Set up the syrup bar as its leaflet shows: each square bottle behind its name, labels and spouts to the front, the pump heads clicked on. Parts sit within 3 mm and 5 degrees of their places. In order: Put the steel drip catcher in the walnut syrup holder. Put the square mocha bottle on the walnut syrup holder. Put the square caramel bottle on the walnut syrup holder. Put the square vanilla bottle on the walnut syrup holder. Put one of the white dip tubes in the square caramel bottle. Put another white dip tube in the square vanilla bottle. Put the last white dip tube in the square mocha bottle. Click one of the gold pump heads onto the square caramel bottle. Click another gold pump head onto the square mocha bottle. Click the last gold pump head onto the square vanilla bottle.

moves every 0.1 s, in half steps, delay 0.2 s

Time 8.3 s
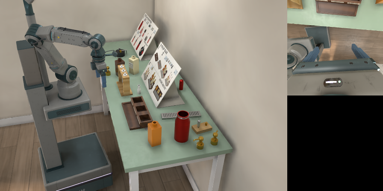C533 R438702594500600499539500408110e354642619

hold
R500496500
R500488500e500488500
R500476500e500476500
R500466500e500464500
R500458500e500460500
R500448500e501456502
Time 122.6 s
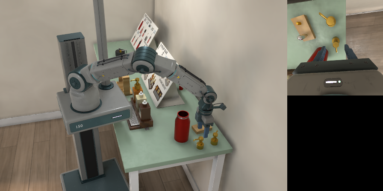C533 R572745535500600501522501403062e500637529

hold
hold
hold
hold
R496514497498498501500
R495532496
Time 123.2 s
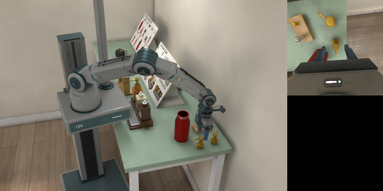C533 R572748535500600501522500403062e501639529

R495558496
R497572495500498500500
R495572496
R496558497
R499534498
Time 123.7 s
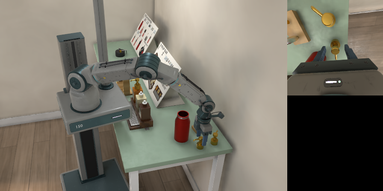C533 R572759534500600500524500403062e503645529

R501514502
R501502502
hold
hold
hold
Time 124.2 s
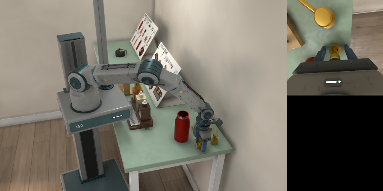C533 R571767534500600500524500403062e505651529

R499500498500500500460
R499500498500500500460
R499500498500500500460
R500500500500500500490
R500496500500500500490
R500480500500500500490
R500458500e488472495
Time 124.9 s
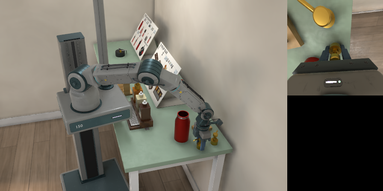C533 R571767534500600500524500403037e505651528

R498428501e481454495
R497408502e474440499
R497396504e470436500
R497394506
R494392510
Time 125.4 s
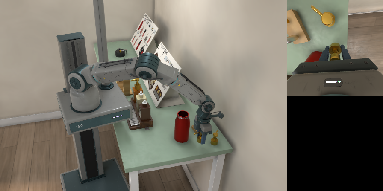C533 R571753534500600500524500403037e501642528

R491394512
R482400521
R473410533
R454440553500498500500
R435472568
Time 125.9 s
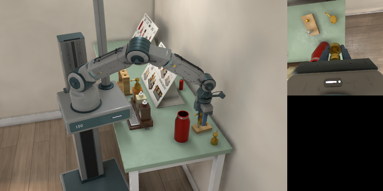C533 R569726537500600500524500403037e492624530

R423490571
R417492569
R414494564
R412494560
R410494557
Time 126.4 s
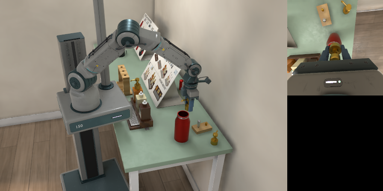C533 R553717553501600499525499403037e481609538

R408492556
R408492556
R408494553
R407496550
R406496548
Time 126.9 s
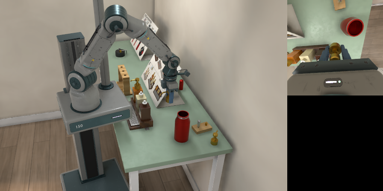C533 R529715569501600500525499403037e468597547

R405500547
R407510543
R431528532
R456542520
R482534508
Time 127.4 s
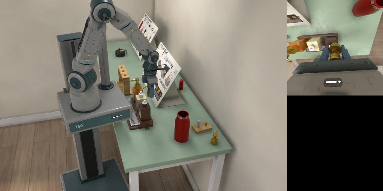C533 R504716582501600500525499403037e454589556

R495516503
hold
hold
R500500500498498501500
R500500500
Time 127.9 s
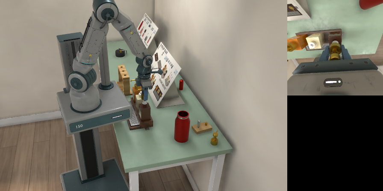C533 R498722585500600500525500403037e458590558

R500500500500500500500
R500502500
R500514500
R500526500
R500530500
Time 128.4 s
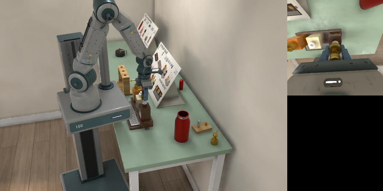C533 R499722585500600499525500403037e458590558

R499526498
R499522498
R500522500
R500522500e525514500
R500522500
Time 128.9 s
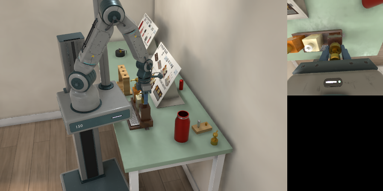C533 R498729585500600500525500403037e465593559

R500522500
R501524497
R501520497
hold
R499504498
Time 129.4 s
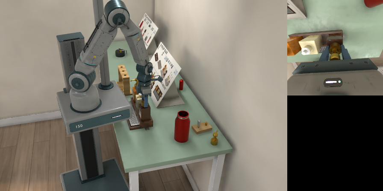C533 R498734585500600500526500403038e470596560

R499496498
R499488498
R500480500
R500480500
R500486500
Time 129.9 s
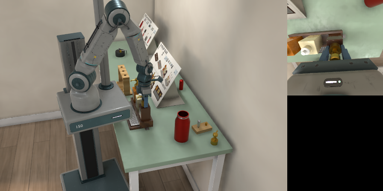C533 R498733585500600500525500403037e469596559

R500492500
R500492500
R500494500
hold
hold
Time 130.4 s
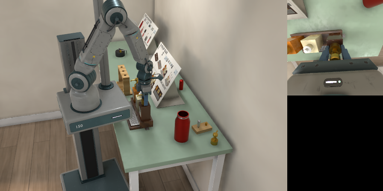C533 R499730585500600500525500403037e467594558

R500508500
R500516500
R498514501
R500510500500500500519
hold
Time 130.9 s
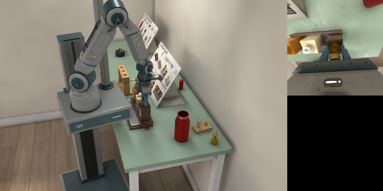C533 R499732585500600500525500403037e468595559

hold
hold
R498496501
R498478501
R499454498
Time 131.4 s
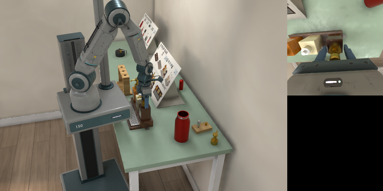C533 R499734585500600500525500403056e470596560

R501424497
R508406498500498500506
R541422491500494500500
R579452481501490502500
R604486474501488502500
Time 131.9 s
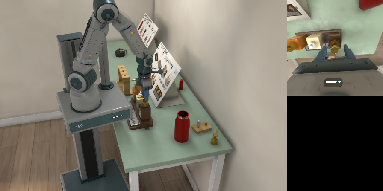C533 R499719584500600499526499403058e455589557

R610506471500488500500
R607516470500488500500
R609520469500488500500
R609524466499488498500
R607526465499488498500
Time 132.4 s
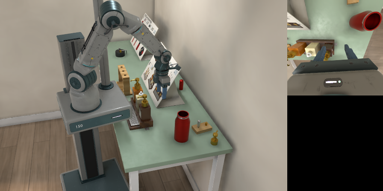C533 R524714578499600500536500407062e467596549

R604526465499488498500
R603528463499488498500
R604530460501488497500
R603530459502488499500
R601532455499488498500
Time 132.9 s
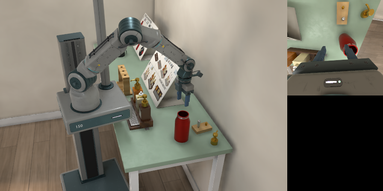C533 R552721568499600499546500411062e486611542

R599534452499488498500
R594538452499488498500
R591542445499488498500
R578550438501488497500
R560558432501488497500
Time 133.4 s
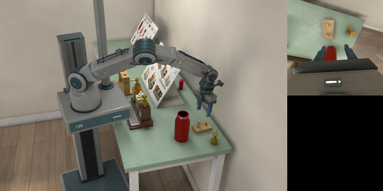C533 R578730556499600500555500417062e501633538

R536566446499490498500
R518566467499494498500
R508546489
R502520499499498498500
hold
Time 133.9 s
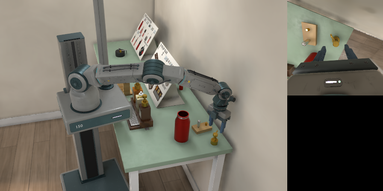C533 R592745542499600500563501422062e510656536

hold
R500500500
hold
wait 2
R499514498
R498534497500502500500
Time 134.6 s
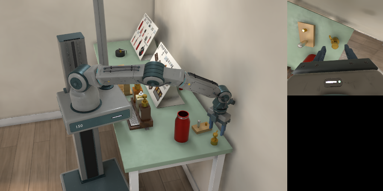C533 R592748542500600500563500423062e510657536

R498558497
R499572498500502500500
R498572501
R500558500
R500534500
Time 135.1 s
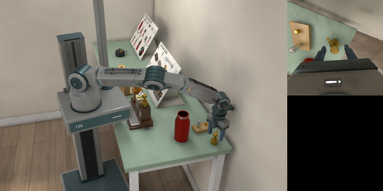C533 R592759541500600500562500422062e511664537

R500514500
R500504500
hold
hold
hold
